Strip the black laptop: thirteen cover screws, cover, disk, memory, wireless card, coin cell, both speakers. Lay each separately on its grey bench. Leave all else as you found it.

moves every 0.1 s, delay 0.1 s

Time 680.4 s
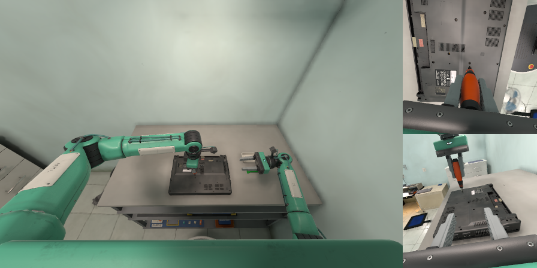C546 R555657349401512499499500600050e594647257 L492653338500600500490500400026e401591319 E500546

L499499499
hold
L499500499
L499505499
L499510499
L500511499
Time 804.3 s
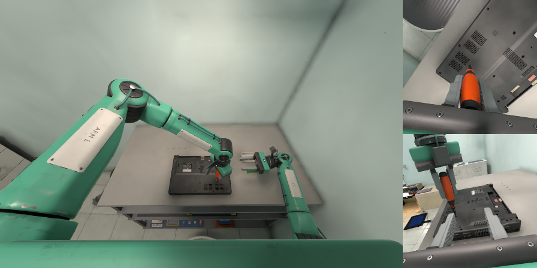C546 R555657349401512499499499600050e594647258 L523659332499600499432500573026e448549333 E500546

L499504499501439499500e501502500
L499504499501438499500e501502500
L499504499500438499500e502502500
L499504499500438499500e503501500
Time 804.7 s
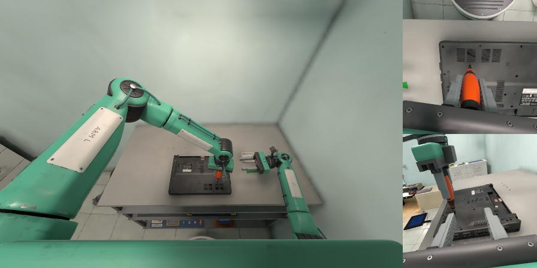C546 R555657349401512499499499600050e594647258 L523659332500600499400500493026e448549333 E500546

L499504499501438500500e506499499
Re500502502 L499504499501438500500e505501499
L499504500500447500500e501502500
L499504500500462499500e502501500
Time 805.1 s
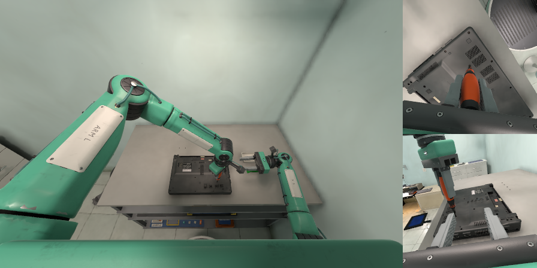C546 R555657349401512499499499600050e594647258 L523659332499600499439499421026e449547333 E500546

L499504499501471500500
L499504499501474500500
L499505498500475500500e525478494
L499504499500481499500e535465490
